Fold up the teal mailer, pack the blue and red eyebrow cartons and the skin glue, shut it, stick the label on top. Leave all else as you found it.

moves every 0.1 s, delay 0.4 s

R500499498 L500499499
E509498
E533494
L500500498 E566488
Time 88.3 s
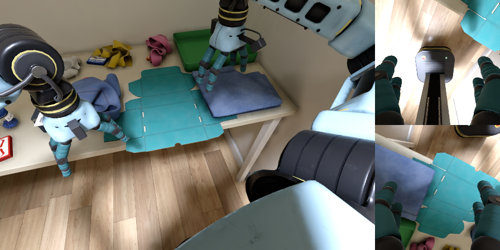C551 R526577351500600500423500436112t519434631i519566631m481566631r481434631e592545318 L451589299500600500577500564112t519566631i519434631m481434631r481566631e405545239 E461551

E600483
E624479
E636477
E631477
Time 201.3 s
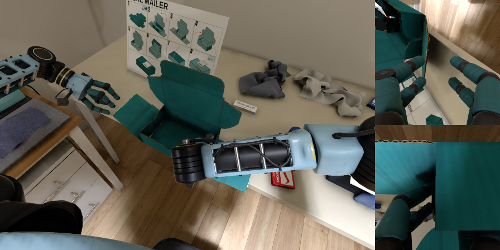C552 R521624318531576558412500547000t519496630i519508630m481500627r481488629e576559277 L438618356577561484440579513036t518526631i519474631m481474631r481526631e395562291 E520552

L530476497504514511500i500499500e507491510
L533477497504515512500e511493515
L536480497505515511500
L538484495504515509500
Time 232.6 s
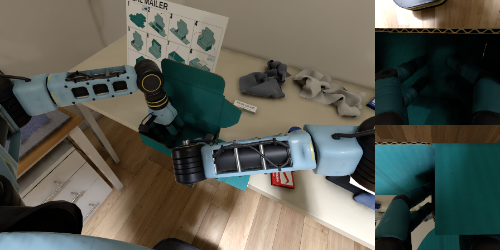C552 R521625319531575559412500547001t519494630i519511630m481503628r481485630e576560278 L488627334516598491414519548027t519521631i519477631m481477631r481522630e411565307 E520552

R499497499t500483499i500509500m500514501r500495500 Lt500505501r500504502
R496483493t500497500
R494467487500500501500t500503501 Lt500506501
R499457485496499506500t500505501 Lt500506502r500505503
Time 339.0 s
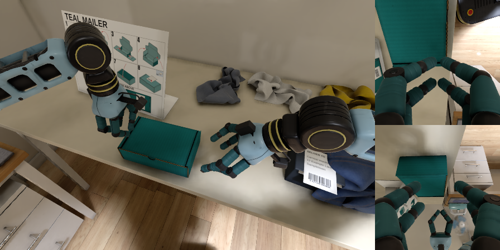C550 R522595303436574522467500405039t518473631i519528631m481556631r481473631e625555256 L455595325501600500467500405005t518512629i519491628m481491628r481509628e395555280 E502550

Rt500499500m500489499
Rm500491499
Rm500489499
Rm500488500
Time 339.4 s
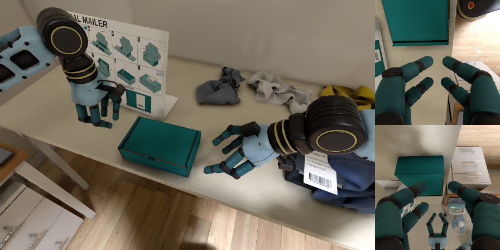C550 R522595302436574521468500405024t518480630i519520630m481548632r481481630e626555256 L449592328500600500467500405014t518515631i519485631m481485631r481514631e393554278 E502550

R499500500m500488500
Rm500488500 L501500498
Rt500504499i500494498m500494499r500505498
Rt500515495i500478491m500480494r500522491
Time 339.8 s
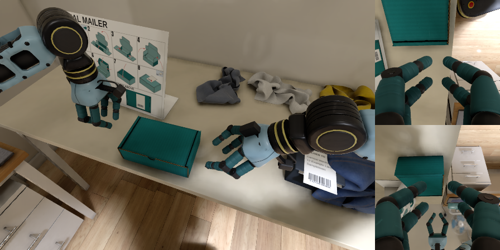C550 R522595302436574521468500405029t518477631i519522631m481537631r481478631e625555256 L449592328500600500467500405014t518515631i519485631m481485631r481515631e393554278 E502550

Rt500499500i500501500m500495500r500499500
Ri500508502
Rr500488504
Rt500497501 B499500499
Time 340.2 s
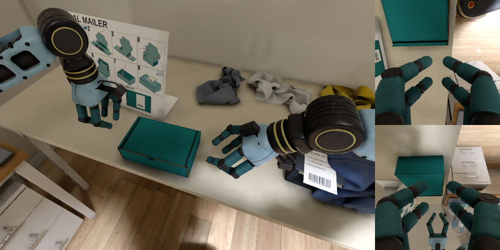C550 R522595302436574521468500405017t519483629i519515629m481524630r481484629e625555256 L449592327500600500467500405014t518515631i519485631m481485631r481515631e393554278 E502550

B494504492
B485512478
B474521461
B465528447
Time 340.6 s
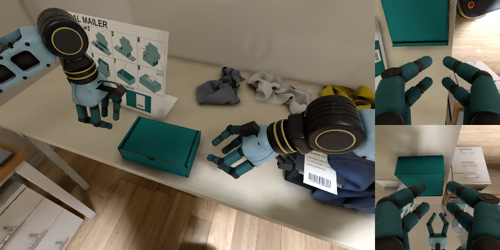C550 R522595302436574521468500405029t518477631i519522631m481522631r481478631e625555256 L449593327500600500467500405014t518515631i519485631m481485631r481515631e393554278 E502550

B459534437
B455538431
B454539429
B455537431
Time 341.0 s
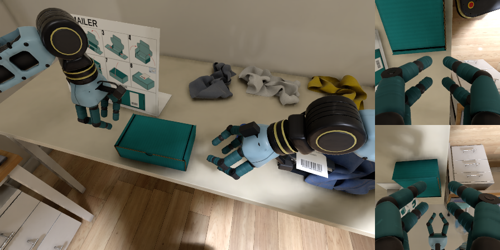C550 R522595302436574521468500405030t518477631i519523631m481523631r481477631e625555255 L449592327500600500467500405014t518515631i519485631m481485631r481515631e392554276 E502550

B459534437
B466528448
B474521461
B484512477
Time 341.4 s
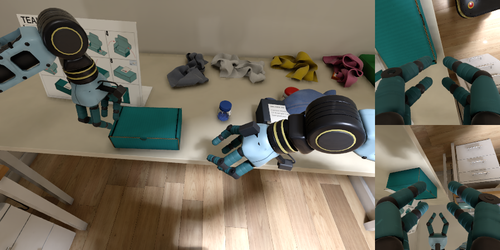C550 R522595302436574521468500405030t518477631i519523631m481523631r481477631e625555256 L449592328500600500468500405014t518515631i519485631m481485631r481515631e393554278 E502550

hold
hold
hold
hold
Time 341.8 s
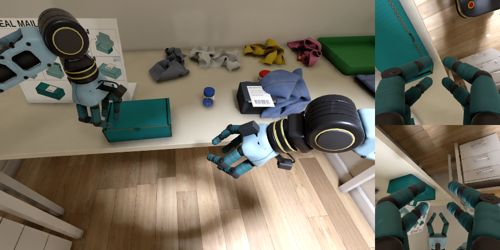C550 R522595303436574522468500405030t518477631i519523631m481523631r481477631e626555257 L449593328500600500468500405014t518515631i519485631m481485631r481515631e394554279 E502550

hold
hold
hold
hold
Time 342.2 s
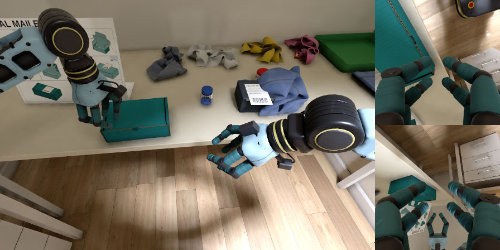C550 R522595302436574521468500405030t518477631i519523631m481523631r481477631e625555256 L449593327500600500467500405014t518515631i519485631m481485631r481515631e392554277 E502550

hold
L500499499
hold
hold
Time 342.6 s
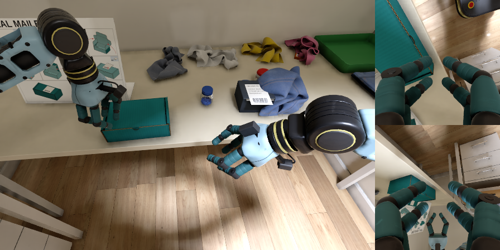C550 R522595302436574521468500405030t518477631i519523631m481523631r481477631e625555256 L449593327500600500467500405014t518515631i519485631m481485631r481515631e393554278 E502550

R505500511497511507500 L498501507500486500500t500505500i500496500m500496500r500505500
R510500522493523514500 L496502516500472500500t500506500i500494500m500494500r500506500
R514500531490532519500 L494503522501461499500
R516500533489535521500 L493503524501458499500
R516500534489535521500 L493503524501457499500
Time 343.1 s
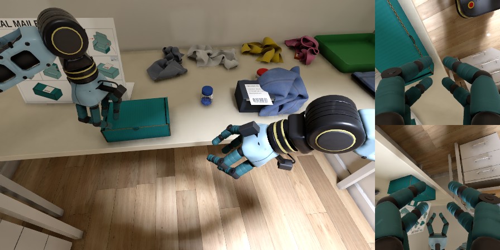C550 R522595303436573522466499406030t518477631i519523631m481523631r481477631e626555256 L449592328500600500471500404016t518516631i519484631m481484631r481516631e393554278 E502550

R517499533490535521500 L493503524501457500500
R518498532490535522500 L493503524501457500500
R520498531490536522500e501505494 L493503524502458500500e509498509
R522497530489536522500e500506497 L493503524502458500500e511498508
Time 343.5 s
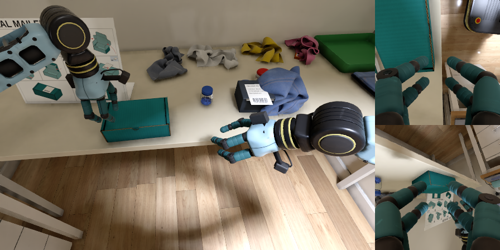C550 R527595315432562540436477427030t518477631i519523631m481523631r481477631e627557250 L447594336501600500517500401026t518521631i519479631m481479631r481521631e395555281 E502550

R523497528490536521500e500505499 L493503524502457500500e511498509
R525497526490536521500e500504500 L493503525501457499500e512500510
R527497524490536521500e500505500 L493503524501457499500e512500511
R529498523490536522500e499507501 L493503524501458499500e513500512
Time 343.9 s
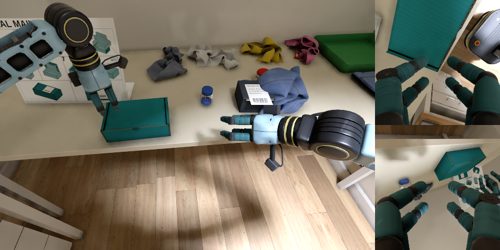C550 R533595326439552559422451462030t518477631i519523631m481523631r481477631e628558248 L444595344501600501562500422026t518521631i519479631m481479631r481521631e399555284 E502550

R531499521490536522500 L493503524502458500500e516500512
R532501519490536521500 L493503525502457500500e518500513
R533503518489536521500 L494503523502459500500e517499512
R533504517489536521500 L495502516501471500500
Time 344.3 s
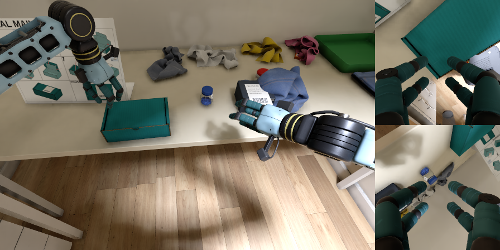C550 R543594335455548575429430501030t518477631i519523631m481523631r481477631e628560247 L442596353501600502593500462026t518521631i519479631m481479631r481521631e403554287 E502550

R533505517490536521500 L498501508501485500500
R532507517490536521500
R530511517490534520500
R522518517492526515500
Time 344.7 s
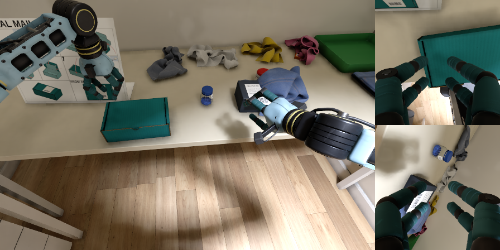C550 R554595342476549584456418536030t518477631i519523631m481523631r481477631e627562249 L440597361500600503600500508026t518521631i519479631m481479631r481521631e408554290 E502550

R513524515495516509500
R506520510
R502511504
hold
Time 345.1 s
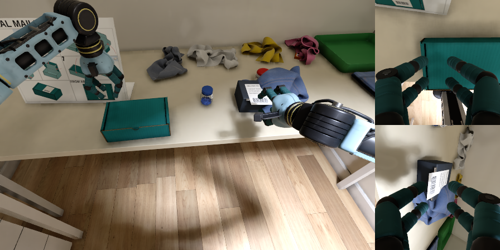C550 R565599349496556583494417556030t518477631i519523631m481523631r481477631e625565253 L440597362500600503599500512026t518521631i519479631m481479631r481521631e408554291 E502550

hold
hold
hold
R500505507
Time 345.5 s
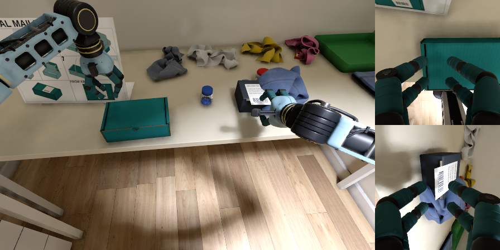C550 R566604351499557582500418557030t518477631i519523631m481523631r481477631e624567255 L440597362500600503599500512026t518521631i519479631m481479631r481521631e408554291 E502550

R499510515
R499514520
R499515522e490507516
R499515521
R500513519
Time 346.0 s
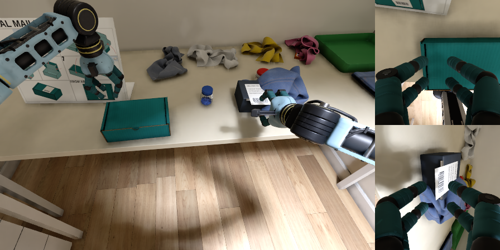C550 R566605352499558582500418558030t518477631i519523631m481523631r481477631e623569257 L440597362500600503599500512026t518521631i519479631m481479631r481521631e408554291 E502550

R499511515
R500508510
R500504506
hold
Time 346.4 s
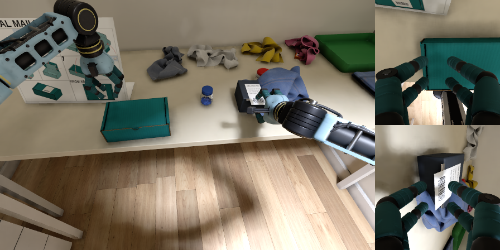C550 R566610360499558582500418558030t518477631i519523631m481523631r481477631e620571261 L440597362500600503599500512026t518521631i519479631m481479631r481521631e408554291 E502550

hold
Rt500505500i500496500m500496500r500505500
hold
Rt500505500i500496500m500496500r500505500
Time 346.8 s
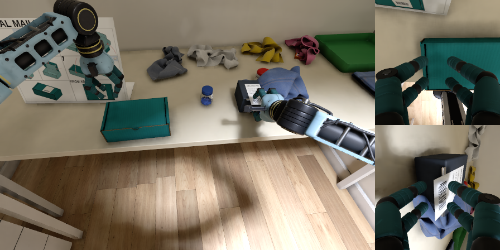C550 R566613364499558582500418558030t518477631i519523631m481523631r481477631e618572263 L440597362500600503599500512026t518521631i519479631m481479631r481521631e408554291 E502550

Rt500505500i500496500m500496500r500505500
Rt500505500i500496500m500496500r500505500
Rt500505500i500496500m500496500r500505500
Rt500505500i500496500m500496500r500505500
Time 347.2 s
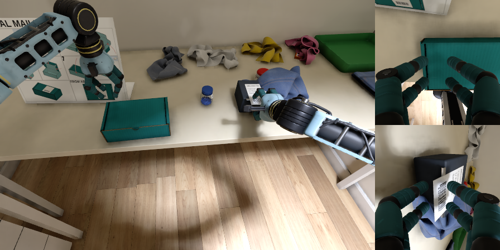C550 R566613364499557582500418557023t518481631i519520631m481520631r481481631e618572263 L440597362500600503599500512026t518521631i519479631m481479631r481521631e408554291 E502550

Rt500505500i500496500m500496500r500505500
Rt500505500i500496500m500496500r500505500
Rt500505500i500496500m500496500r500505500
Rt500505500i500496500m500496500r500505500
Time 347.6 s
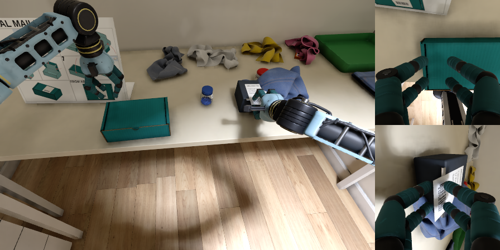C550 R566613364499557582500418557012t518487631i519516631m481515631r481486631e618572263 L440597362500600503599500512026t518521631i519479631m481479631r481521631e408554291 E502550

Ri500496500m500496500r500504500
Rt500501500i500499500m500499500r500501500
Rt500506497i500491496m500491496r500509495
R500500499t500512493i500482491m500482491r500518490
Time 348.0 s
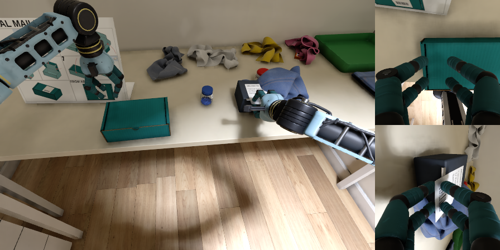C550 R566613364499557582500418557002t518493631i519511631m481511631r481492631e618572263 L440597362500600503599500512026t518521631i519479631m481479631r481521631e408554291 E502550

Rt500515491i500477487m500477487r500522486
Rr500520488
hold
Rt500513493
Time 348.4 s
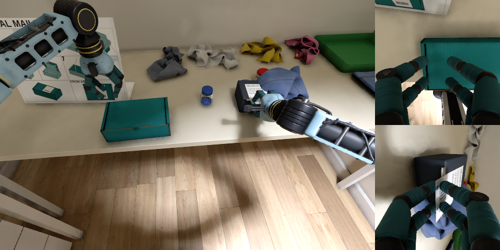C550 R566613364499557582500418557000t518495631i519510631m481510631r481495631e618572263 L440597362500600503599500512026t518521631i519479631m481479631r481521631e408554291 E502550

hold
hold
hold
R500500498
R500497497
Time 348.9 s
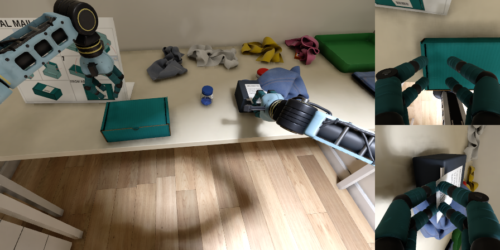C550 R566612364500557582500418557000t518497630i519509630m481509630r481497630e618572263 L440597362500600503599500512026t518521631i519479631m481479631r481521631e408554291 E502550

R500495497
R500493497
R499493496
R499492495
R498492495
R498493496t500511494m500478487r500517490
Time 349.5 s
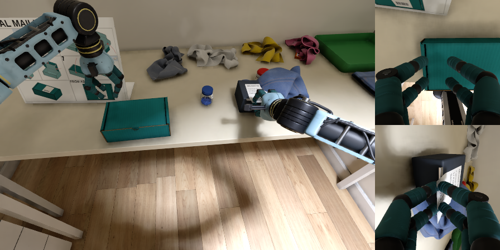C550 R566611364500557582500418557000t518497630i519508630m481509630r481497630e619572263 L440597362500600503599500512026t518521631i519479631m481479631r481521631e408554290 E502550

R497494496
R497495495
R496495494
R496495493 L499499498
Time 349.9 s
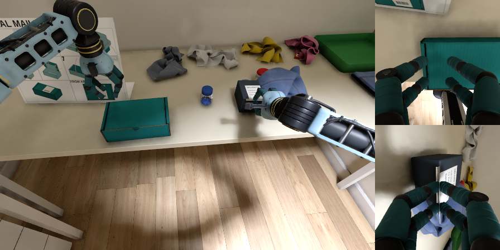C550 R566609363499557582500418557000t518498629i519508630m481508630r481498629e619571263 L440597362500600503599500512026t518521631i519479631m481479631r481521631e408554291 E502550

R496496494
R497496494
R496497494
R496496493
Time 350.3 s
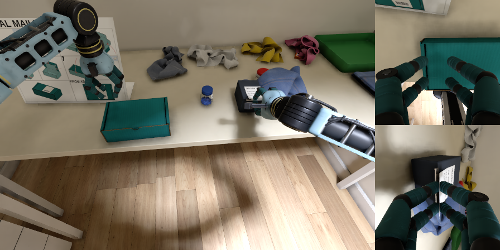C550 R564608361499557582500418557000t518498629i519508630m481508630r481498629e619571262 L440597362500600503599500512026t518521631i519479631m481479631r481521631e408554291 E502550

R496497493
R496497493
R496498495
R498498497
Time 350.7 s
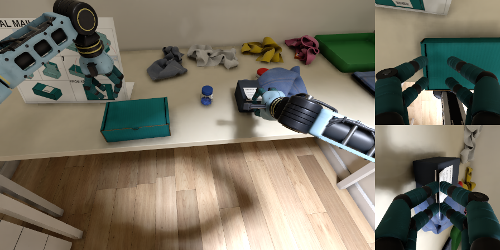C550 R563607359499557582500418557000t518498629i519508630m481508630r481498629e619570262 L439597362500600503599500512026t518521631i519479631m481479631r481521631e408554291 E502550

Ri500478487m500477487r500516491
hold
hold
R490481496
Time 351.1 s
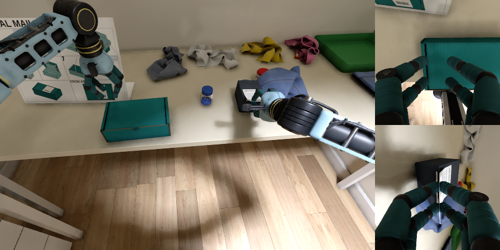C550 R562606358499557582500418557000t518498629i519508630m481508630r481498629e620570262 L439597362500600503599500512026t518521631i519479631m481479631r481521631e408554291 E502550

R479464493
R466453492e487489524
R458454492e480491531
R450462493500499500500
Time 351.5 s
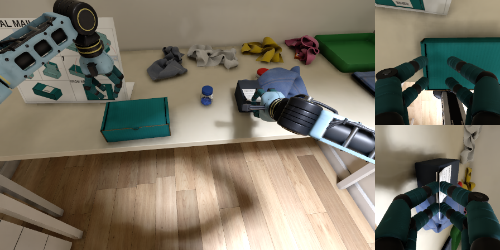C550 R561605358499557582500418557000t518498629i519508630m481508630r481497629e619570262 L439597362500600503599500512026t518521631i519479631m481479631r481521631e408554291 E502550

R444471494500498500500
R440483494
R438491494500498500500
R436498494500497500500e453503534
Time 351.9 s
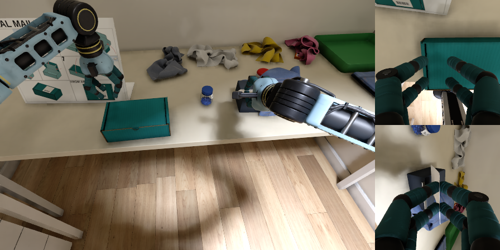C550 R549590355499557582500418557000t518498629i519508630m481508630r481497629e614568271 L440597362500600503599500512026t518521631i519479631m481479631r481521631e408554291 E502550

R436500494e451501531
R436501494501497500500
R436501494501497500500
R436501493
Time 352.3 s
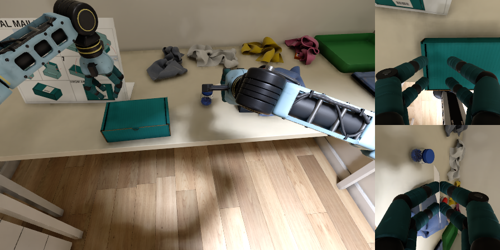C550 R528586354497558582498418558000t518498629i519508630m481508630r481497629e600569283 L440598362500600503599500512026t518521631i519479631m481479631r481521631e408554290 E502550

R436502493500497500500e444498516
R437502493500497500500
R437503494
R438505495500497501500
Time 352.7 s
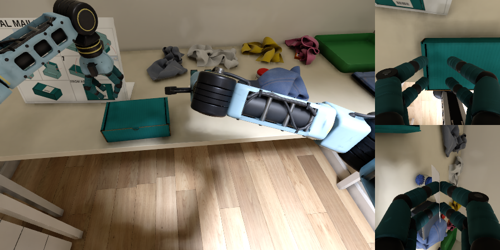C550 R506586352495558582496418557000t518498629i519508630m481508630r481497629e582569292 L440597362500600503599500512026t518521631i519479631m481479631r481521631e408554290 E502550

R438509496500497501500
R439513497501497501500e446498495
R443516497501497501500t500510495i500477487m500477486r500515492
R460512498
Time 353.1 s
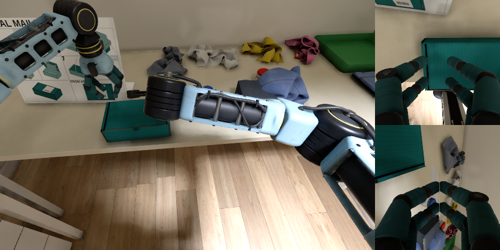C550 R484588351494558581495418558000t518498629i519508630m481508630r481497629e563569295 L440597362500600503599500512026t518521631i519479631m481479631r481521631e408554290 E502550

R480507498
hold
hold
R502500499500499500500
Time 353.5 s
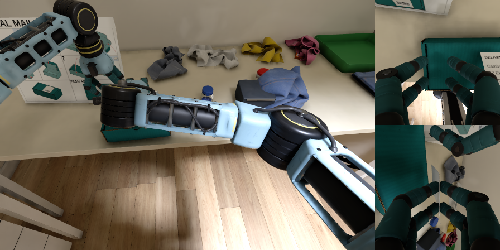C550 R465592350492557581493418557000t518497629i519508630m481508630r481497630e545568293 L440597362500600503599500512026t518521631i519479631m481479631r481521631e409554290 E502550

hold
hold
R501510500499500500500
R501520499497500500500 L504500499
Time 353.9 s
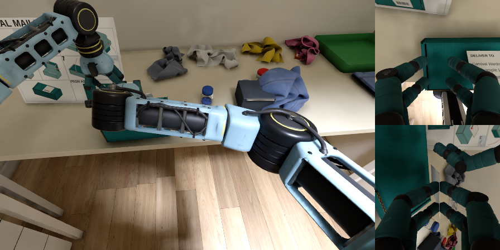C550 R463593350491557581493418557000t518497630i519508630m481508630r481497630e544568293 L440597362500600503599500512026t518521631i519479631m481479631r481521631e409554291 E502550

R501528497493500499500 L518505502
R501530494488500499500 L533511506
R502529493484500499500 L544516508
R503525492483500499500 L549518508
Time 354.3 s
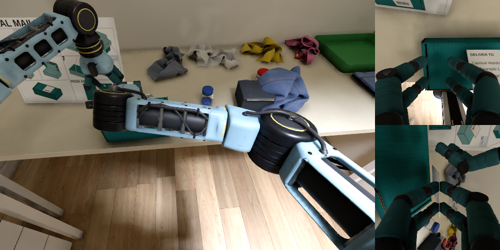C550 R464596350491558581493419558000t518497630i519508630m481508630r481497630e544570292 L440597362500600503599500512026t518521631i519479631m481479631r481521631e409554291 E502550

R502520493486500499500 L547523504
R501515493490500499500 L542526499
R501509495 L529526497
R501504497 L516522497
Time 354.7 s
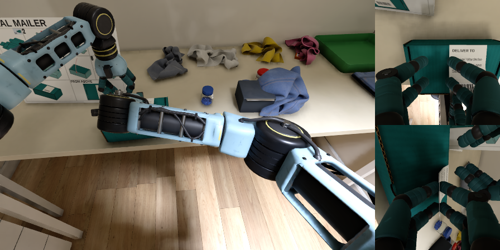C550 R464606348492570570492429570000t518497630i519508630m481508630r481497630e543573291 L452602364500600503599500512026t518521631i519479631m481479631r481521631e417556295 E502550

L506517498
L502513498
L500508499
Rt500508496i500483490m500482489r500511494 Li500501500m500501500r500499500
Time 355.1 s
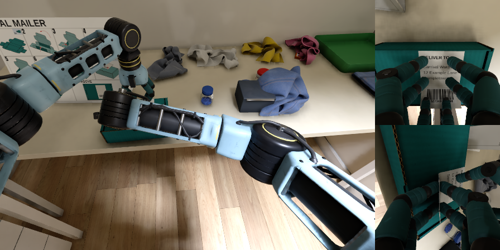C550 R464610346492576564491436576000t518497630i519508630m481508630r481497630e541574290 L463611364500600503599500512026t518521631i519479631m481479631r481521631e424560297 E502550

R501498500t500503499i500494497m500494497r500504498 Lt500496499i500508498m500507498r500493498
R501497500t500499500i500501500m500501500r500499500 Lt500491498i500515496m500515496r500485496
R501496500t500497500i500503500m500503500r500497500 L501507499t500487496i500521493m500521493r500479493
R501495500t500495500i500505500m500505500r500495500 Li500514495m500514495r500486495
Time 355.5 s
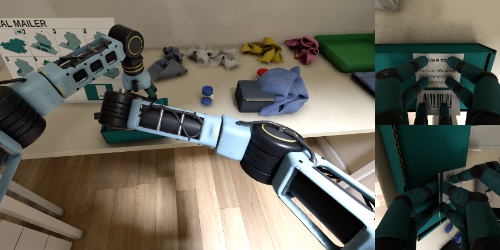C550 R464611347492576564491436576000t518497630i519508630m481508630r481497630e541574291 L463613365500600504599500512026t518521631i519479630m481479630r481521630e424561298 E502550

R501495500t500484500i500512500m500513500r500484500 Lt500507503i500488504m500488504r500513504
R500495500t500483500i500509501m500509501r500483500 Lt500514505
Rt500485500r500485500 Lt500515506m500486505r500515505
R500496499t500491500r500490500 Lt501514504i500488503m500488503r500512503
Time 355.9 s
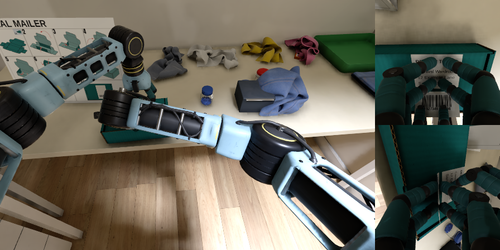C550 R464610347492577564491436576002t518493630i519511630m481511630r481493630e541574290 L464614365500600504599499511000t518510627i519496625m481494626r481506626e423561297 E502550

Rt500497500i500499500m500499500r500498499 Lt501512503i500489502m500489503r500511502
Rt500509498i500489497m500489497r500513497 Lt501512503i500490502m500489503r500510502
Rt500516495i500480492m500481492r500524492 Lt500511503i500492502m500490503r500508502
Rt500517494i500478490m500479490r500526490 Lr500506502
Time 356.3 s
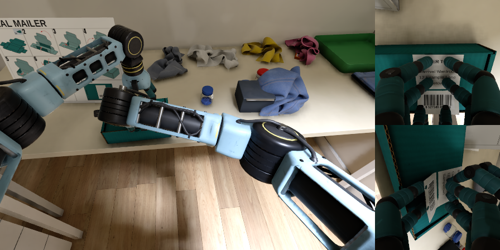C550 R464609348493576564491435576028t518475631i519519631m481519631r481476631e541573291 L463613365500600504599499512018t518517630i519483630m481484630r481517630e423561297 E502550

Rt500508497i500489495m500489495r500516494 Lm500492502
R500497497t500503501i500499501m500498501r500508498 Li500498501r500502501
Rt500500502i500503503m500502503r500504500 Lt500506501
Rt500498502i500505503m500504503r500501500 Li500499501r500501501
